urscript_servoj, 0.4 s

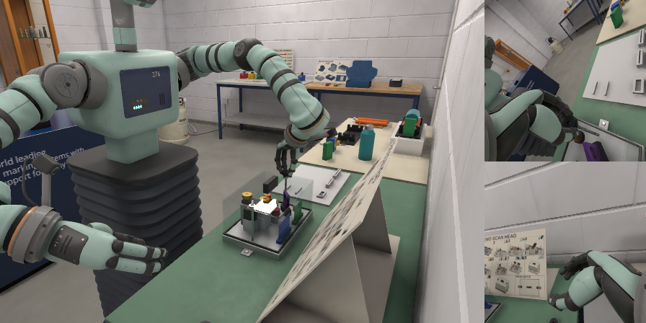R joints 14 69 -2 84 131 -58 28, 510 -418 212, 14 81 -57, 99 -17 0, 35, tips 13 15 104, 20 63 105, 6 63 105. L joints 108 10 -141 48 -165 -115 -143, 491 101 133, -1 -1 -100, 86 -51 0, 18, tips 13 -23 105, 20 -54 105, 6 -55 106. Torso joints 315. Base. Camera 803 -643 469, -49 80 -36, 85 52 -2
servoj([0.2474, 1.2076, -0.0359, 1.4625, 2.2809, -1.0133, 0.4960]) # right
rq_move(143) # right
set_thumb([0.013, 0.015, 0.104]) # right
set_index([0.020, 0.063, 0.105]) # right
set_middle([0.006, 0.063, 0.105]) # right
servoj([1.8917, 0.1798, -2.4563, 0.8383, -2.8873, -2.0139, -2.4928]) # left
rq_move(196) # left
set_thumb([0.013, -0.023, 0.105]) # left
set_index([0.020, -0.054, 0.105]) # left
set_middle([0.006, -0.055, 0.106]) # left
set_torso([0.315])
set_base([0.000, 0.000, 0.0000])

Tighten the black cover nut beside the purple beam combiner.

servoj([0.2478, 1.2072, -0.0359, 1.4612, 2.2815, -1.0141, 0.4954]) # right
rq_move(142) # right
set_index([0.020, 0.064, 0.105]) # right
servoj([1.8912, 0.1793, -2.4562, 0.8365, -2.8860, -2.0147, -2.4905]) # left
rq_move(195) # left
set_thumb([0.013, -0.022, 0.105]) # left
set_index([0.020, -0.055, 0.105]) # left
set_middle([0.006, -0.056, 0.106]) # left
